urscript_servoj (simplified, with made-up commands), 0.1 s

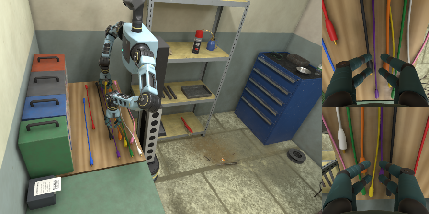R joints 15 70 -74 134 32 -70 74, 212 -229 922, 0 -1 -100, 100 -5 0, 17, tips 19 -18 130, 19 15 129, -19 15 129, -19 -16 129. L joints 12 68 -64 130 37 -72 60, 244 235 921, 0 1 -100, -100 8 0, 18, tips 18 18 129, 19 -16 129, -19 -16 129, -19 15 129. Torso joints 894. Base. Camera 457 1322 1916, -36 -72 -60, -93 35 13
right: servoj([0.2695, 1.2273, -1.2927, 2.3402, 0.5660, -1.2197, 1.2970])
right: rq_move(217)
right: set_thumb([0.019, -0.018, 0.130])
right: set_index([0.019, 0.015, 0.129])
right: set_middle([-0.019, 0.015, 0.129])
right: set_ring([-0.019, -0.016, 0.129])
left: servoj([0.2036, 1.1795, -1.1219, 2.2699, 0.6472, -1.2555, 1.0557])
left: rq_move(214)
left: set_thumb([0.018, 0.018, 0.129])
left: set_index([0.019, -0.016, 0.129])
left: set_middle([-0.019, -0.016, 0.129])
left: set_ring([-0.019, 0.015, 0.129])
set_torso([0.894])
set_base([0.000, 0.000, 0.0000])

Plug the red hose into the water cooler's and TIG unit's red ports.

right: servoj([0.3822, 1.2842, -1.2000, 2.2730, 0.7968, -1.2065, 1.1118])
right: rq_move(190)
right: set_thumb([0.019, -0.023, 0.132])
right: set_index([0.019, 0.022, 0.131])
right: set_middle([-0.019, 0.023, 0.131])
right: set_ring([-0.019, -0.023, 0.131])
left: servoj([0.3370, 0.9745, -1.0922, 2.1967, 0.7149, -1.4489, 1.0618])
left: rq_move(190)
left: set_thumb([0.018, 0.023, 0.131])
left: set_index([0.019, -0.022, 0.131])
left: set_middle([-0.019, -0.022, 0.131])
left: set_ring([-0.019, 0.022, 0.131])
set_base([0.000, 0.000, -0.0001])
